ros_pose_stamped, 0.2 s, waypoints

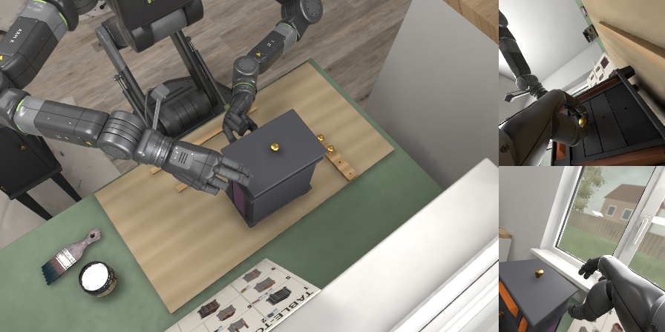R 619 -189 1088, 35 50 -79, 79 29 53, 60, tips 15 9 125, 24 84 125, 7 84 126, -10 40 66, -22 39 59. L 532 -69 935, 100 -5 1, 5 98 -18, 11, tips 15 -34 124, 24 -59 126, 6 -60 125, -10 -43 56, -21 -40 52. Base. Camera 926 -383 1887, -34 26 -90, 59 80 1
right_pose: {position: {x: 0.6189, y: -0.1893, z: 1.0878}, orientation: {x: 0.501, y: 0.804, z: 0.321, w: 0.017}}
right_gripper: {position: 0.0601}
right_thumb: {thumb_x: 0.0145, thumb_y: 0.0090, thumb_z: 0.1247}
right_index: {index_x: 0.0237, index_y: 0.0844, index_z: 0.1255}
right_middle: {middle_x: 0.0068, middle_y: 0.0839, middle_z: 0.1256}
right_ring: {ring_x: -0.0097, ring_y: 0.0404, ring_z: 0.0660}
right_little: {little_x: -0.0217, little_y: 0.0393, little_z: 0.0593}
left_pose: {position: {x: 0.5318, y: -0.0687, z: 0.9354}, orientation: {x: -0.045, y: 0.703, z: -0.080, w: 0.705}}
left_gripper: {position: 0.0106}
left_thumb: {thumb_x: 0.0147, thumb_y: -0.0340, thumb_z: 0.1243}
left_index: {index_x: 0.0242, index_y: -0.0592, index_z: 0.1261}
left_middle: {middle_x: 0.0059, middle_y: -0.0599, middle_z: 0.1248}
left_ring: {ring_x: -0.0104, ring_y: -0.0427, ring_z: 0.0562}
left_little: {little_x: -0.0210, little_y: -0.0395, little_z: 0.0524}
base: {forward: 0.0000, left: 0.0000, turn_left: 0.000}

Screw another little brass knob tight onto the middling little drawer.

right_pose: {position: {x: 0.6193, y: -0.1895, z: 1.0874}, orientation: {x: 0.501, y: 0.804, z: 0.320, w: 0.017}}
right_gripper: {position: 0.0603}
right_thumb: {thumb_x: 0.0145, thumb_y: 0.0091, thumb_z: 0.1248}
right_index: {index_x: 0.0236, index_y: 0.0845, index_z: 0.1255}
right_middle: {middle_x: 0.0068, middle_y: 0.0840, middle_z: 0.1256}
right_ring: {ring_x: -0.0097, ring_y: 0.0404, ring_z: 0.0661}
right_little: {little_x: -0.0215, little_y: 0.0392, little_z: 0.0588}
left_pose: {position: {x: 0.5317, y: -0.0705, z: 0.9371}, orientation: {x: 0.045, y: 0.705, z: 0.007, w: 0.708}}
left_gripper: {position: 0.0000}
left_thumb: {thumb_x: 0.0160, thumb_y: -0.0484, thumb_z: 0.1195}
left_index: {index_x: 0.0226, index_y: -0.0516, index_z: 0.1238}
left_middle: {middle_x: 0.0057, middle_y: -0.0539, middle_z: 0.1221}
left_ring: {ring_x: -0.0106, ring_y: -0.0429, ring_z: 0.0556}
left_little: {little_x: -0.0203, little_y: -0.0396, little_z: 0.0527}
base: {forward: 0.0001, left: 0.0000, turn_left: 0.000}
